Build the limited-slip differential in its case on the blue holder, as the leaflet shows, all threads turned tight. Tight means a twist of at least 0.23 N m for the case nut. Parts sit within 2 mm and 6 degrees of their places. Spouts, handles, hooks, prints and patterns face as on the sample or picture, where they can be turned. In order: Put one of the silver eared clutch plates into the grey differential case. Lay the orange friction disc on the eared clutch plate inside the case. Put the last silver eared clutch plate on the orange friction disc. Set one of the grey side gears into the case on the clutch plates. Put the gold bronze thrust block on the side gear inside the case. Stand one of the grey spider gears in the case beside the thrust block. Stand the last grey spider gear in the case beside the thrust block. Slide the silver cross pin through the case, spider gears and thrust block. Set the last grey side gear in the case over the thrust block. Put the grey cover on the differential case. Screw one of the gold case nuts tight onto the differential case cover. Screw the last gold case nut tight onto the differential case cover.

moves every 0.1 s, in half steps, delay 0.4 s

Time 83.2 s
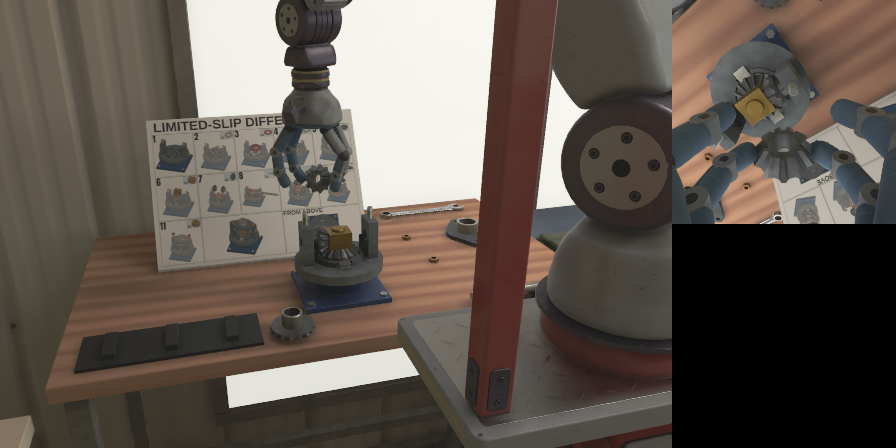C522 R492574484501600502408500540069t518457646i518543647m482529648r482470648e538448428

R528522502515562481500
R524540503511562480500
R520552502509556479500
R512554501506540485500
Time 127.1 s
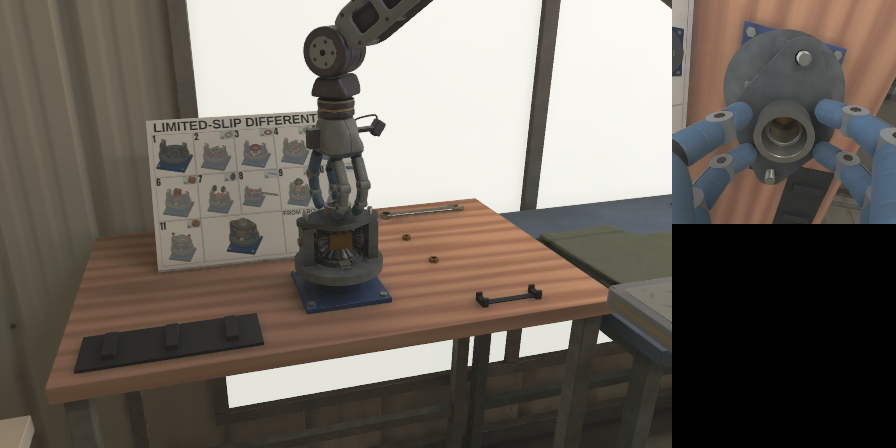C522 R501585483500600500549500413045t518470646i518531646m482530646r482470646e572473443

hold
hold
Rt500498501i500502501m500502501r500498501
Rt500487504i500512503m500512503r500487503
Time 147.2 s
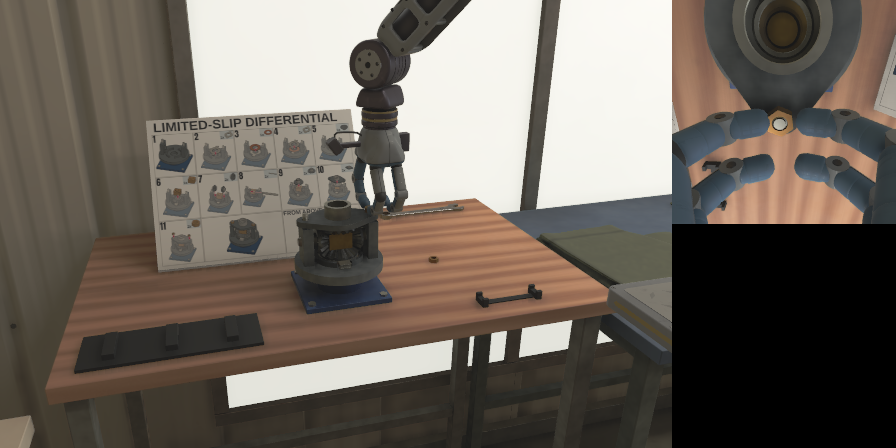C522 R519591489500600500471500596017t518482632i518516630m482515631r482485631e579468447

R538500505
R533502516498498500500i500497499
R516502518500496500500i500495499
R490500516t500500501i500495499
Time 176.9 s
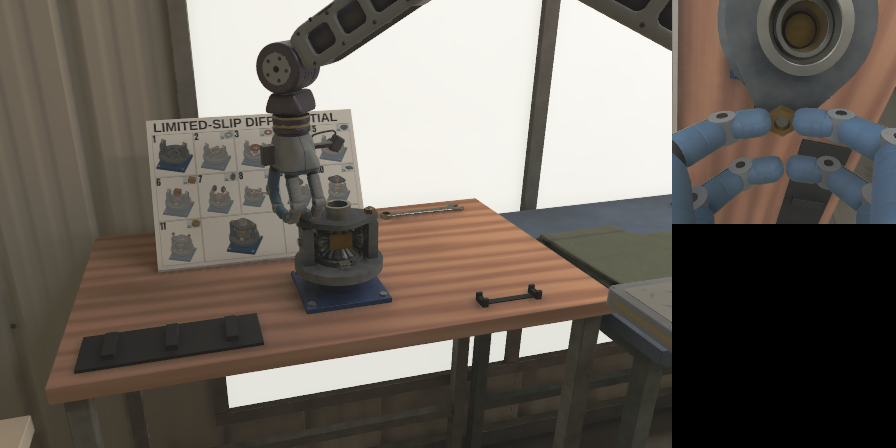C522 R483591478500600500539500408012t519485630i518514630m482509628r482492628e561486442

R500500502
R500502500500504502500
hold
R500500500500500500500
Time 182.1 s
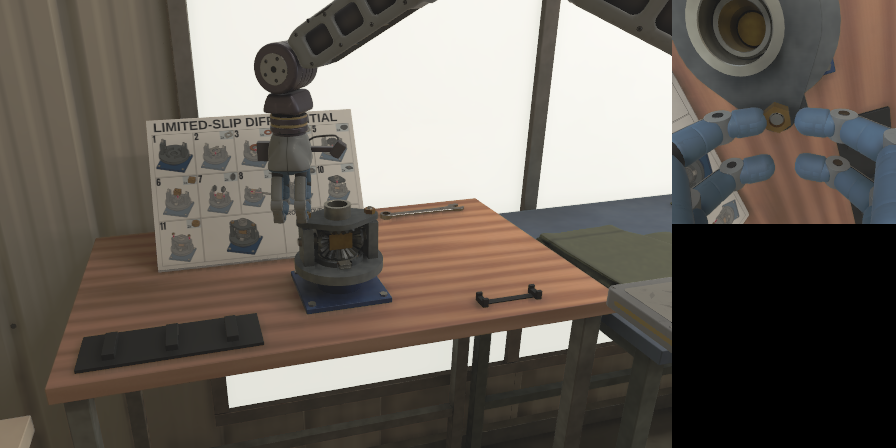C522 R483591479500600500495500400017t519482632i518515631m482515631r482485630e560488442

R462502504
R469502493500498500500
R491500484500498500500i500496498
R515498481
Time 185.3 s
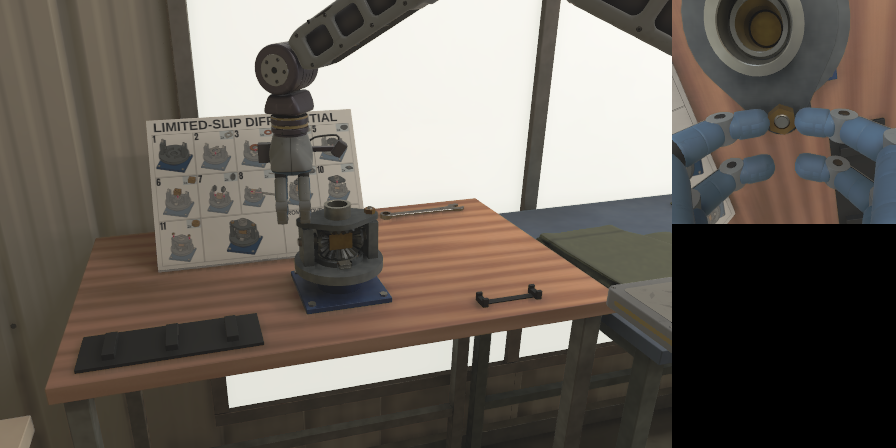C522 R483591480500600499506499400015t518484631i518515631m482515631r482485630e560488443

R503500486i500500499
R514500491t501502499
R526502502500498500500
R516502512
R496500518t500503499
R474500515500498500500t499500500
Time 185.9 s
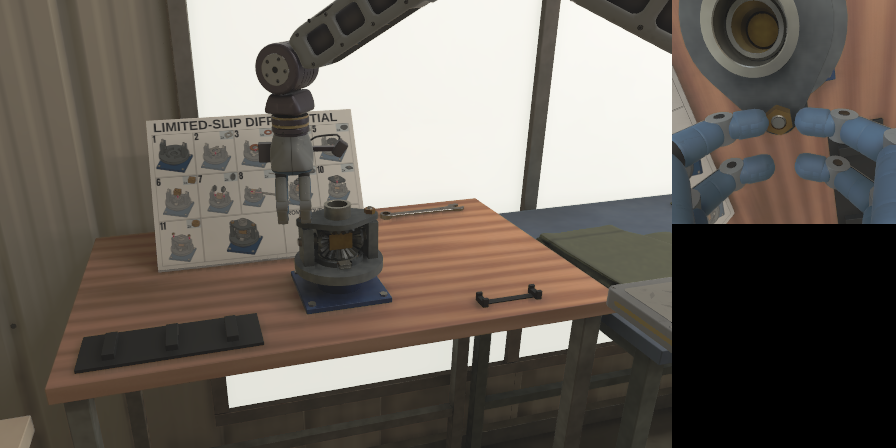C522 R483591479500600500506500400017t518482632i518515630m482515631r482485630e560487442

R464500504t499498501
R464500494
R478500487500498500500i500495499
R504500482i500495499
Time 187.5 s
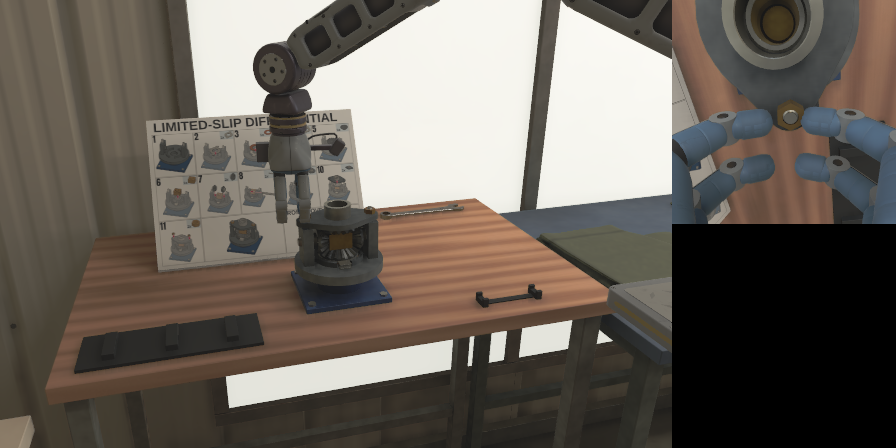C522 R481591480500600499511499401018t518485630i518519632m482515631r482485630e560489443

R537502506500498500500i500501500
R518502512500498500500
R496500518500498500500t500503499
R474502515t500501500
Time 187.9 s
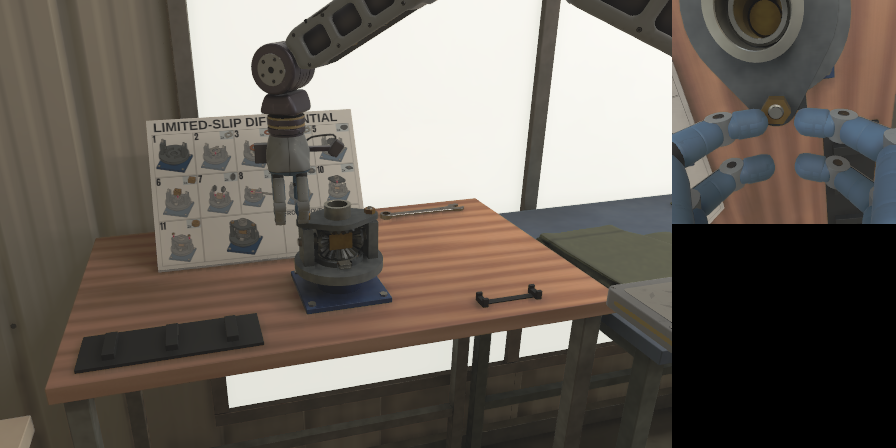C522 R482591478500600500512500401017t518481632i518515630m482515631r482485630e559488442

R462500504500498500500t500500501
R463502492i500497500
R481500485500498500500t500499500i500495499
R508500481500498500500i500495499
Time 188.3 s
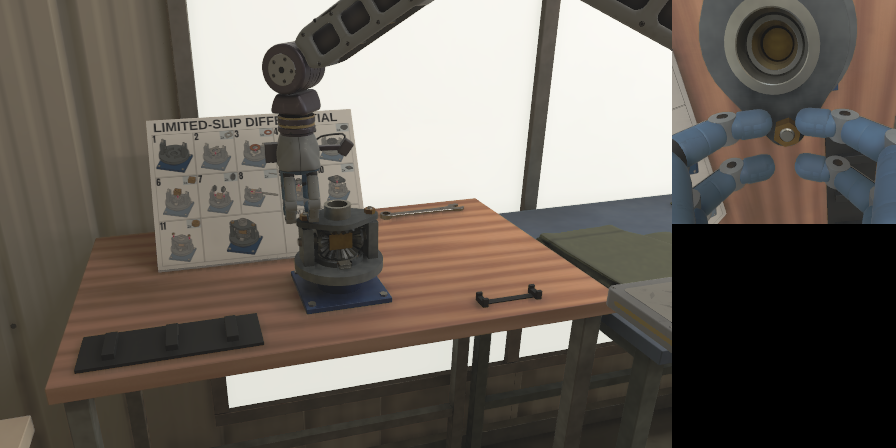C522 R485591481500600500514500401015t518485630i518517630m482515631r482485630e561486443

R526500485i500498500
R535500498500498500500i500499500
R537502508i500501500
R517500514500498500500t500504498
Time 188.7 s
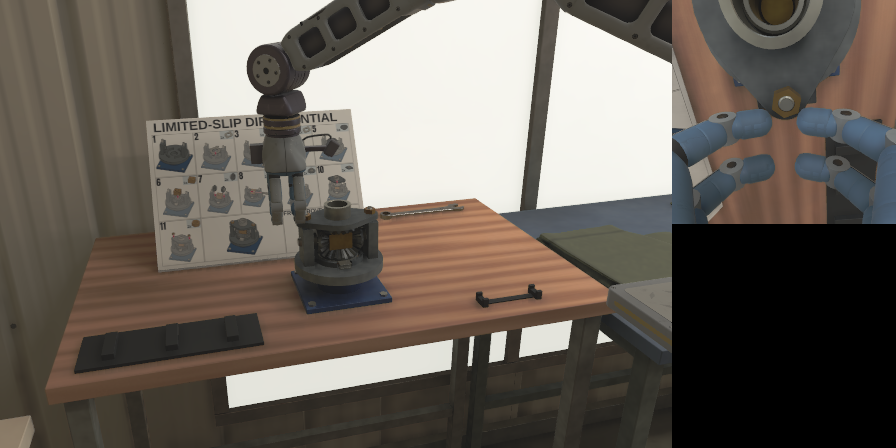C522 R479591479500600500515499401015t518485631i518516631m482515631r482485630e558491443

R494500517t500503499
R473500512500498500500t500501500
R463500502500498500500
R465500490
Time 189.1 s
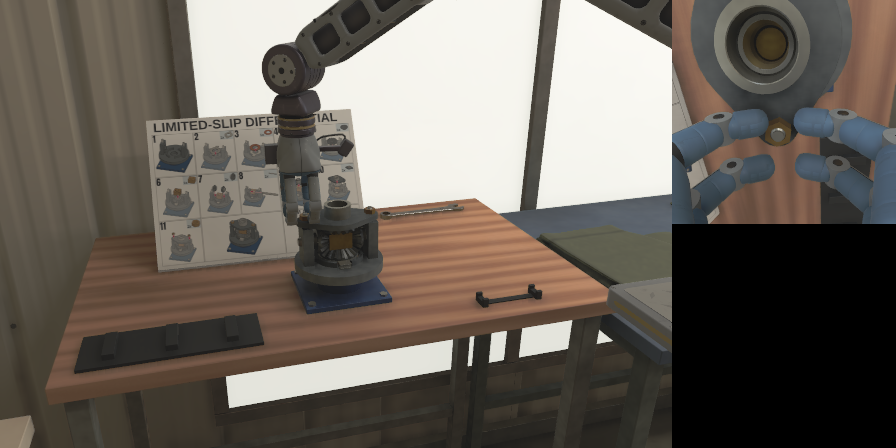C522 R486591479500600500516500401015t518483631i518515631m482515631r482485630e561485442

R481502483500498500500i500495499
R508500483i500496499
R525500487500498500500i500499500
R537498500
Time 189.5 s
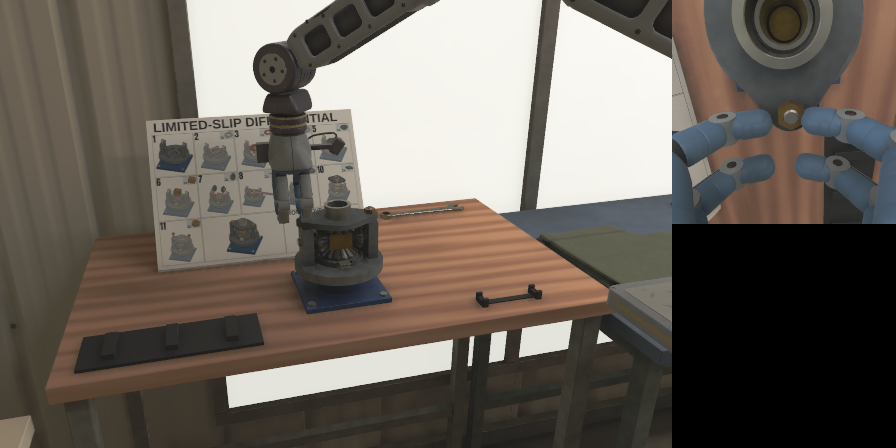C522 R481591480500600500518500402018t518485630i518519632m482515631r482485630e560489443

R537502508500498500500
R517502514500498500500
R494502517500498500500t500503499
R473500512500498500500t500501500
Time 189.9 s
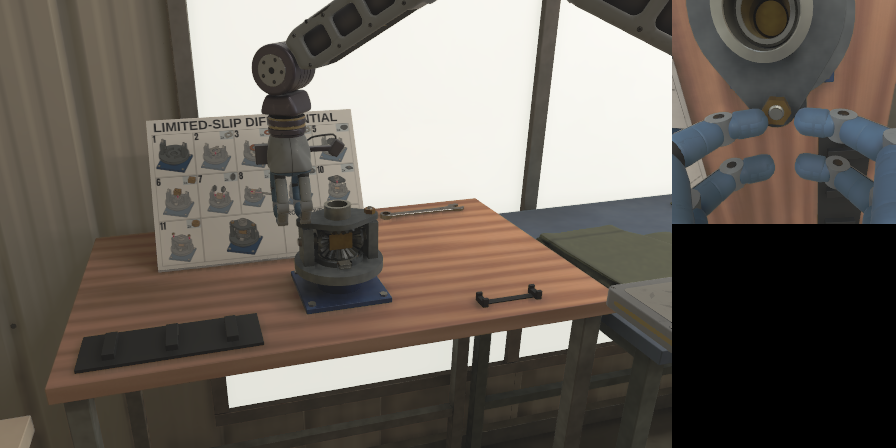C522 R482591478500600500519500402017t518481632i518515631m482515631r482485630e560488442

R463500500500498500500t500499500
R463502490t500499500
R481504483500498500500i500495498
R508502483i500496498
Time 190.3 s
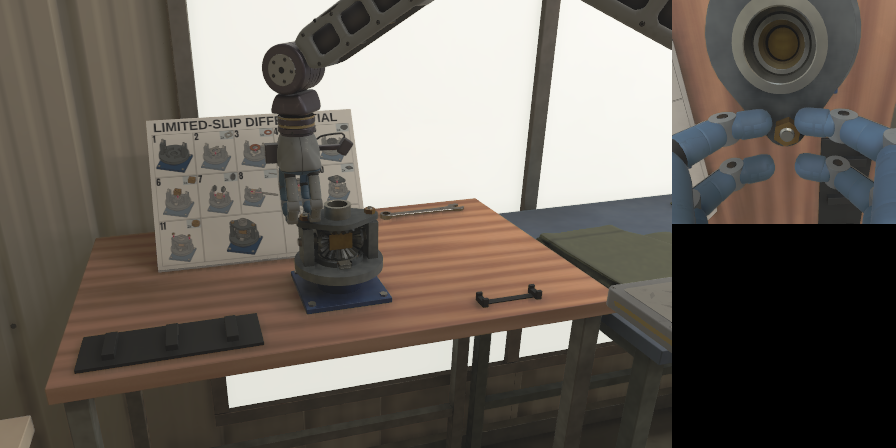C522 R485591480500600500521500402015t518485630i518516631m482515631r482485630e561486443

R525500487500490500500i500499499
R523498497500460500500
R515502499500432500500
R504502501500444500500t500504498
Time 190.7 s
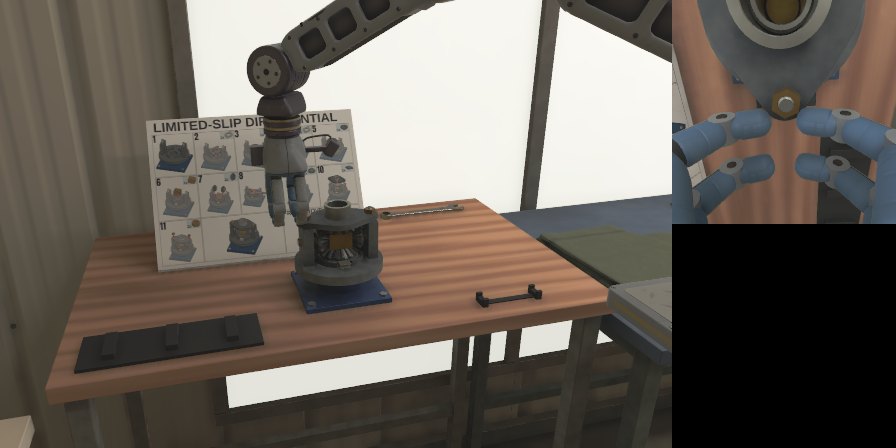C522 R480592478500600500522500402015t518484630i518516631m482515631r482485630e558491442

R502500500500474500500
hold
hold
Rt501501500
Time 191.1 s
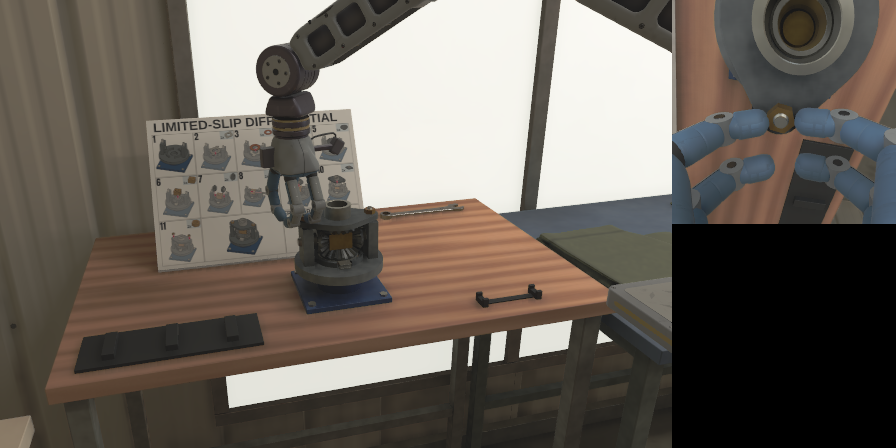C522 R483592477500600500550500414016t518483631i518515630m482515631r482485630e560487442

Rt500499500m500496500r500503500
Rm500495500r500505500
Rm500495500
Rm500495500r500505500
Rm500495500r500505500
Rm500495500r500505500
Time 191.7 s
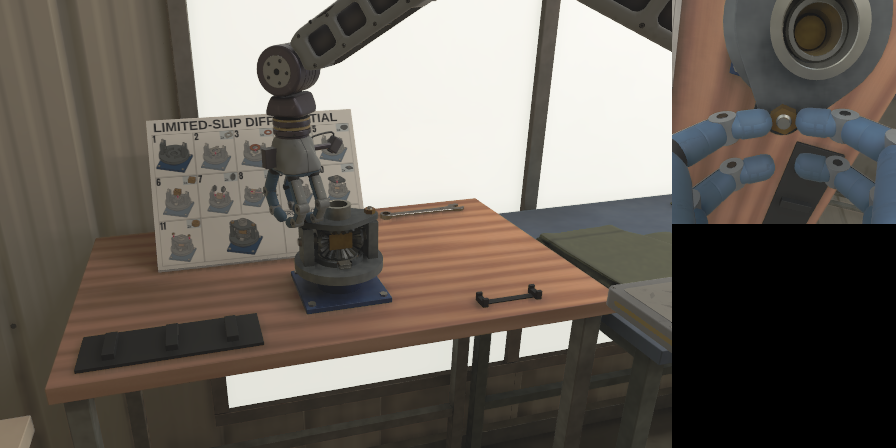C522 R483592477500600500555500416015t519485630i518516630m482515631r482485630e560486442

Rm500498499r500502500
Rt500507497i500490495m500491494r500508494
Rt500514493i500481489m500482487r500517487
Rt500517490i500475483m500477481r500523481
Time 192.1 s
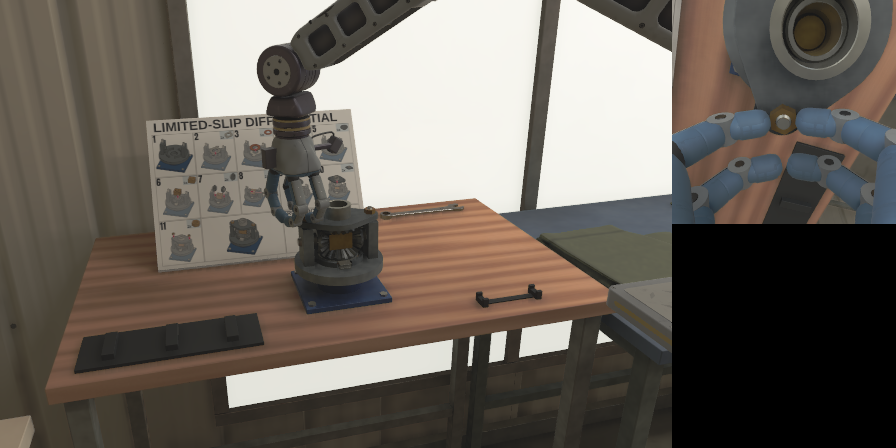C522 R483592477500600500555500416016t518484630i518516630m482509631r482491631e560486442

R500500500500504500500r500522482
R500502502500512500500t501517489i500474482m500477482r500523482
R497502503500520500500r500523483
R499502504500526500500
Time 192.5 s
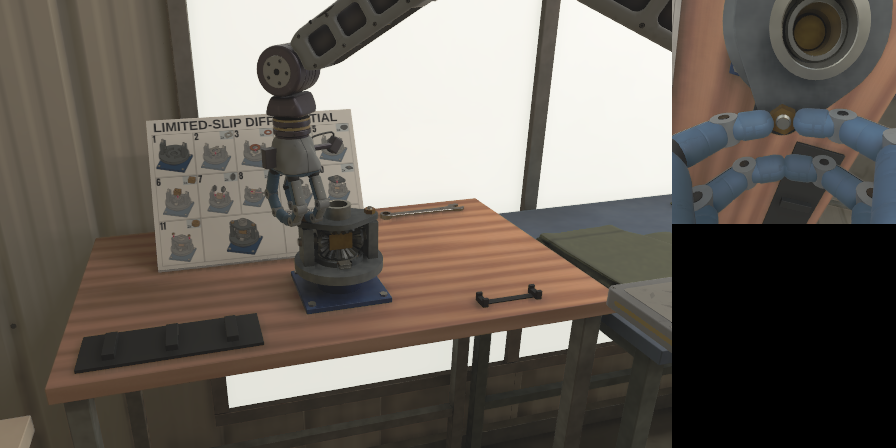C522 R483592477500600500555500416012t518486629i518514630m482506629r482494629e560486442

R499502504500532500500
R499502506500536500500
R499502506500542500500
R498502508500544500500
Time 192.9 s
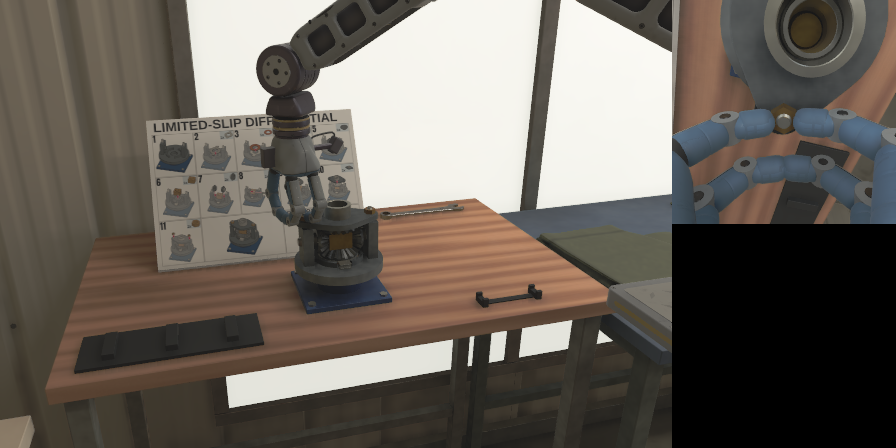C522 R483592478500600500549500413011t519487630i518514630m482505629r482495629e560487442

R500502508500546500500
R500502508500548500500
R500502508500550502500
R503502507500548502500
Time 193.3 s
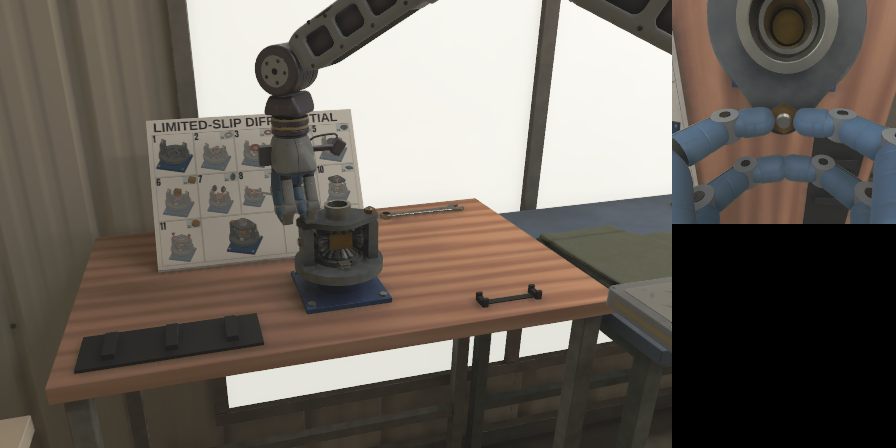C522 R483592479500600500526500404011t520487630i518514630m482505629r482495629e560488442

R503502507500546500500
R503502507500544500500
R501502506500542500500
R501502506500538500500
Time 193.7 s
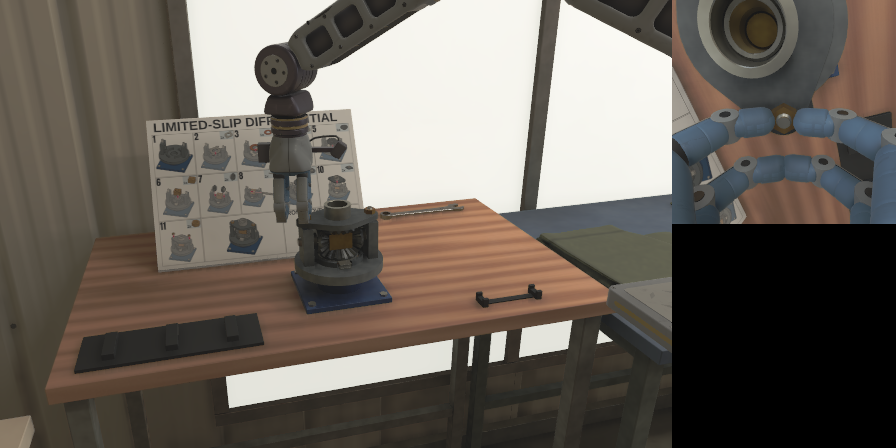C522 R483592480500600500494500400011t520487630i518514630m482505629r482495629e560488443

R499502506500532500500
R499502506500528502500
R497502503502520502500i501473481r500523482
Ri501473480
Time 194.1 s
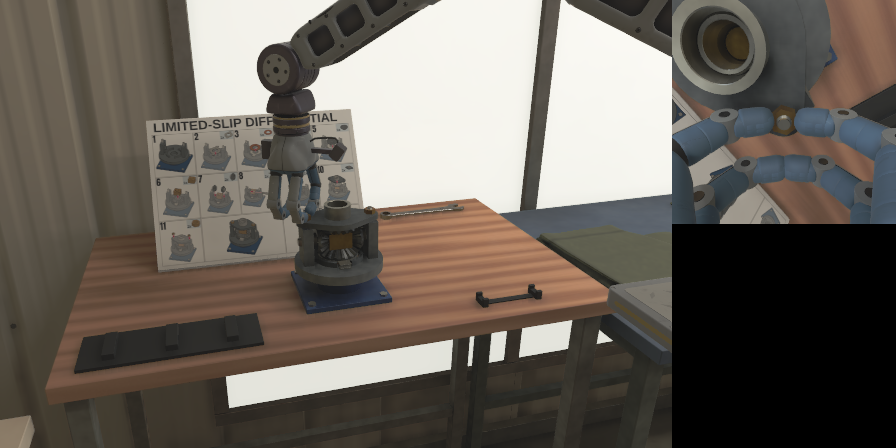C522 R483591481500600500466500406012t520486630i518515631m482505629r482495629e560488444

Ri501473480
Rt498518487i502473480
Ri502473480
Rt499514491i501478486m500481487r500518487
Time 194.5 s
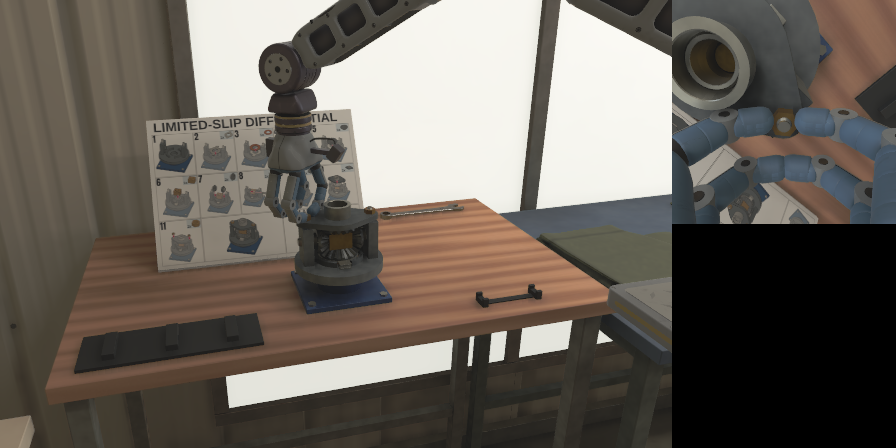C522 R484591482500600499449500414013t520486631i518515631m482505629r482495629e561488444

Rt502507496i501492496m500493496r500507496
Rt503500500i500500501m500499500r500501500
Ri500501500m500501500r500499500
Rt500499500
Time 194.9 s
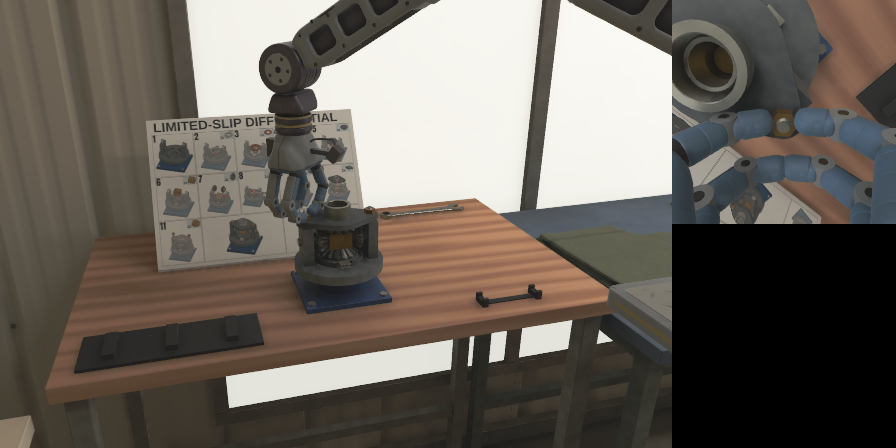C522 R484591482501600500448500414013t517485631i518515631m482505629r482495629e561488444

Rt500499500i500502500m500500499r500500499
Rt500497500i500503500m500502499r500498499
Rt500493501i500507500m500508500r500492500
Rt500492501m500512501r500489501
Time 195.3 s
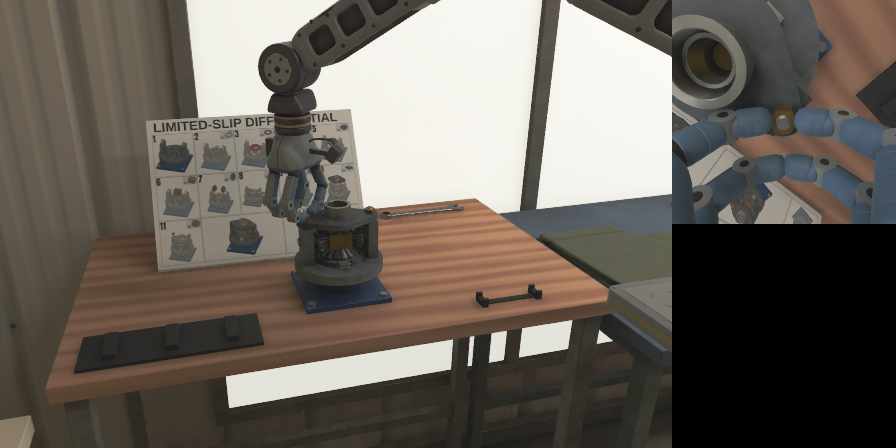C522 R483591482500600500448500415014t519485631i518515631m482506630r482494630e560488444

Rt499496500i500503500r500490501
Rt499500500i500499500
Rt499502499
Rt500503500i500498500
hold
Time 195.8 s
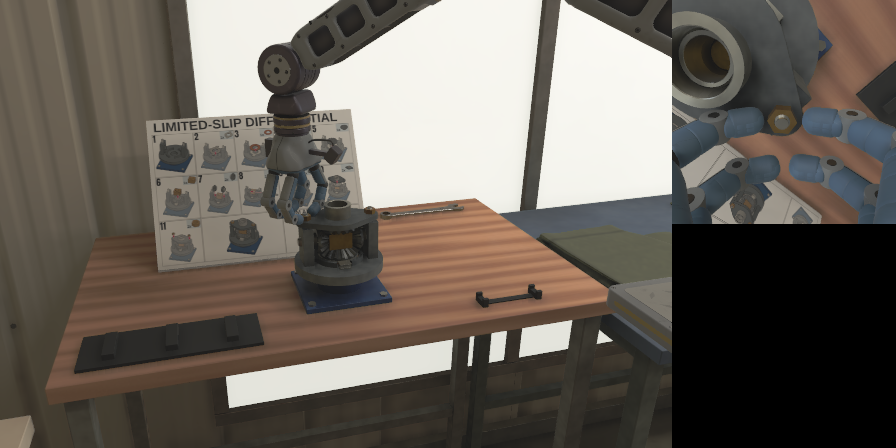C522 R483592482500600500448500415027t519478631i518521631m482513630r482487630e560488444

Rt500502500
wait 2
R500500500500490500500
R500500498500476500500
R501500494500460500500
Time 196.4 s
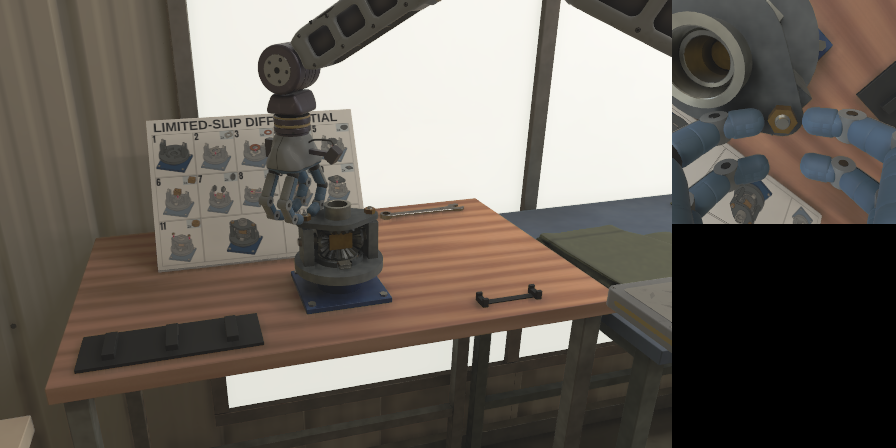C522 R483592482500600500448500415023t518480631i518520631m482519631r482481630e560488444

R502500492500448500500
R502500492500442500500
R502500492500438500500
R502500490500436500500
R500500490500436500500
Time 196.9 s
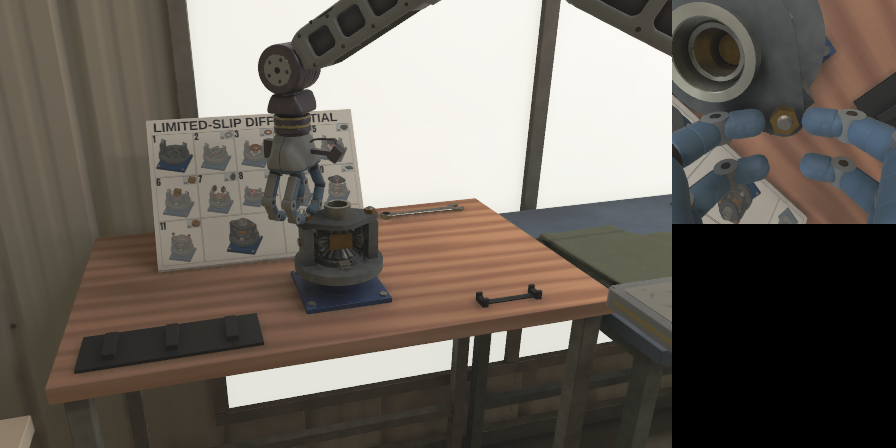C522 R483592482500600500461500408023t518480631i518520631m482519631r482481630e560488444

R500500492500436500500
R502502492500436498500
R502502490500436498500
R502500490500438500500
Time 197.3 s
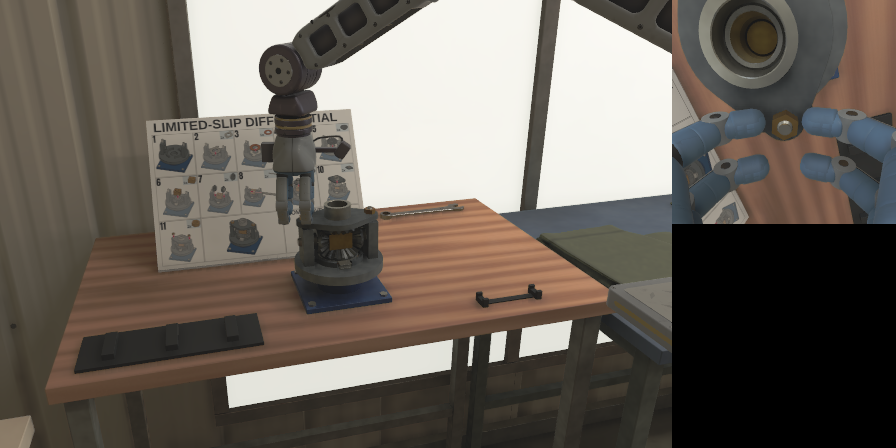C522 R484592480500600500503500400023t518480631i518520631m482519631r482481630e561487443

R502500492500440500500
R502500492500446500500
R500500492500458500500
R501498496500470500500
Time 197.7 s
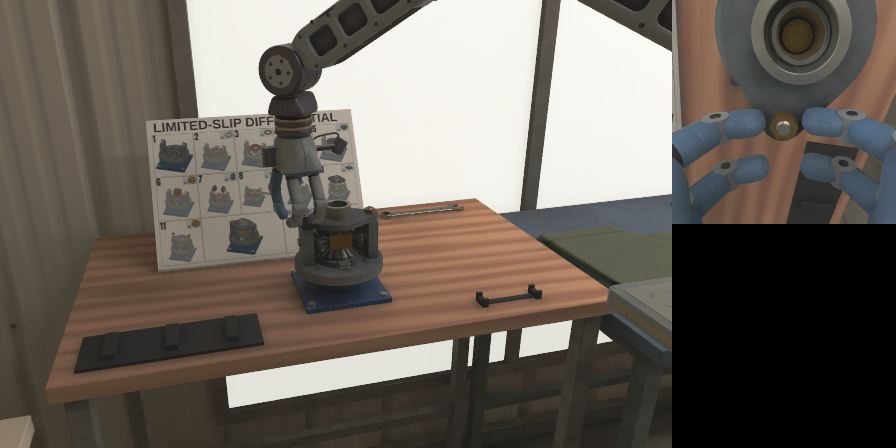C522 R484592478500600500546500411023t518480631i518520631m482519631r482481630e561486442

R500500498500484500500
hold
hold
hold
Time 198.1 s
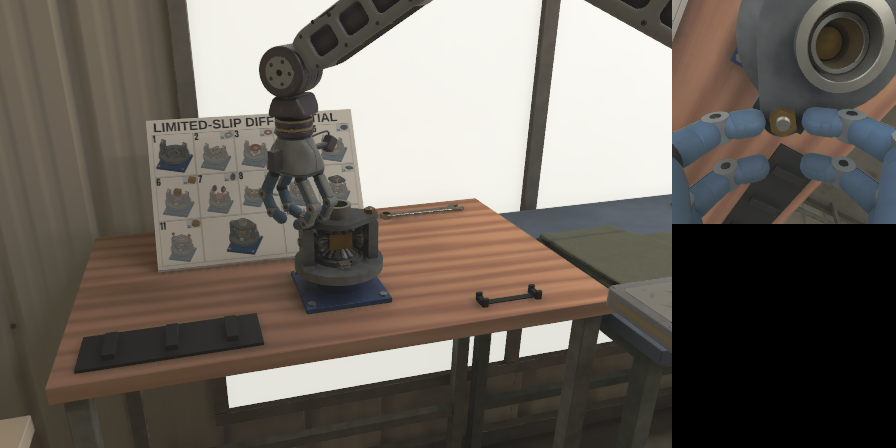C522 R484592477500600500575500434023t518480631i518520631m482519631r482481630e561485441

Rt500503500i500496500m500496500r500503501
Rt500505500i500495500m500495500r500505501
Ri500495500m500495500r500505500
Rt500504500i500494500m500495500r500506500
Rt500498500i500497500m500495500r500506500
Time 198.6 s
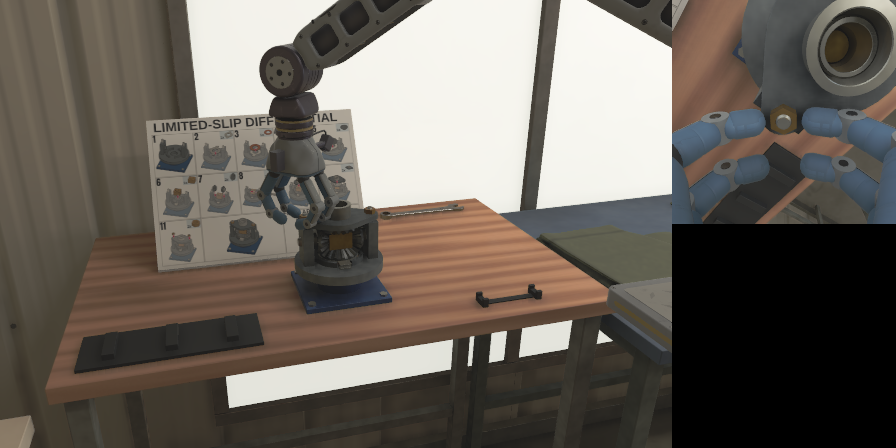C522 R484592476500600500580500440023t518481631i518520631m482519631r482481630e561485441

Ri500500499m500495500r500505500
Rm500495500r500506500
Rm500495500r500506500
Rm500495500
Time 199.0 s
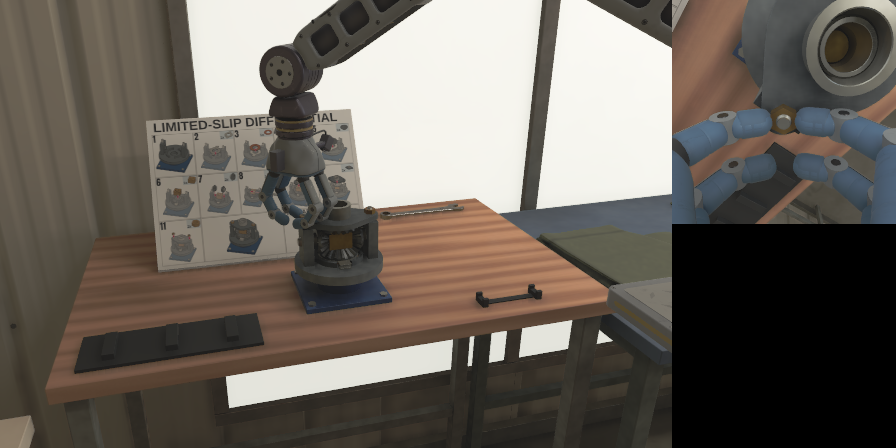C522 R484592476500600500580500439014t518485631i518515632m482513631r482487631e561485441

Rt500505497i500494497m500495496r500505496
Rt500512493i500484491m500486489r500513489
Rt500517490i500476484m500479482r500521482
Rt500516491i500475483m500478482r500522482
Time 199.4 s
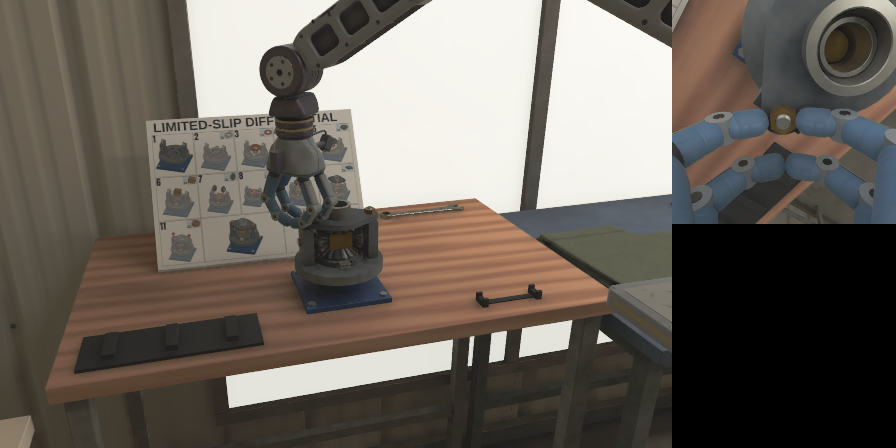C522 R484592476500600500580500439017t518483631i518516631m482507631r482494631e561485441

Rt500517490i500474482m500477483r500523482
R500500502500504500500
R500500502500512500500i500473481
R497502503500524500500
R497502503498532500500
R497502505498538500500
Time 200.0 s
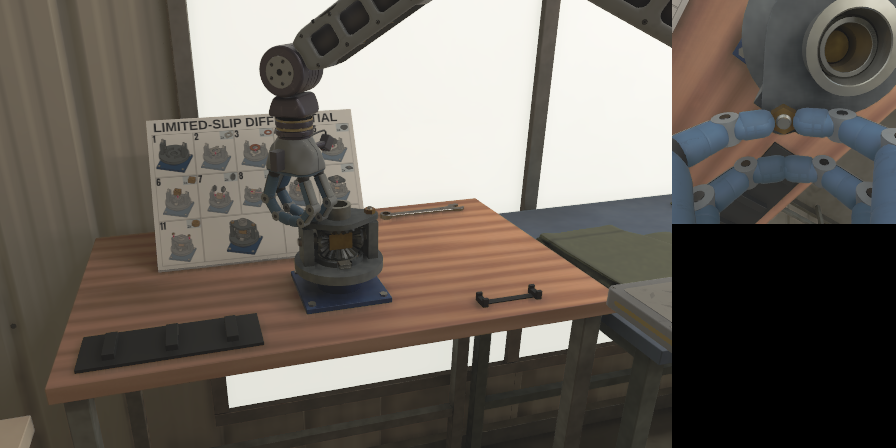C522 R484592476500600500580500439011t518487630i518514630m482505628r482495629e561485441

R497502505500540500500
R497504505500538500500
R499504506500532500500
R501504504500522500500
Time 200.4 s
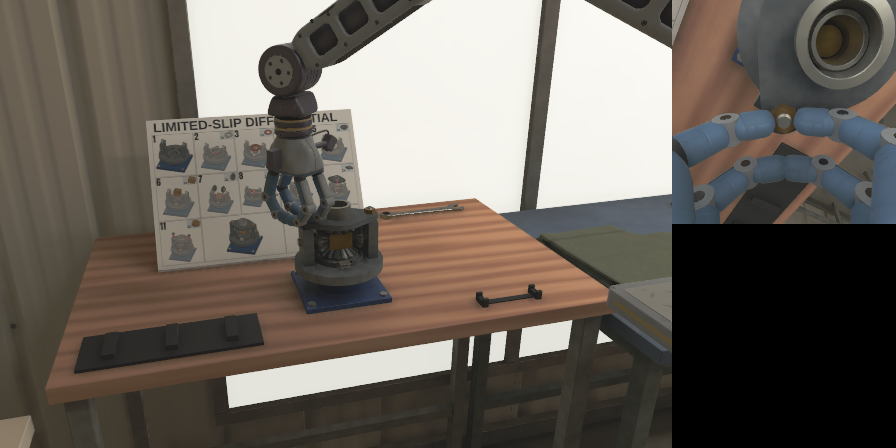C522 R484591477500600500571500429012t518487630i518515631m482505629r482495629e561486441

R503504505500512500500
hold
hold
Rt501510494i500484491m500487492r500513492
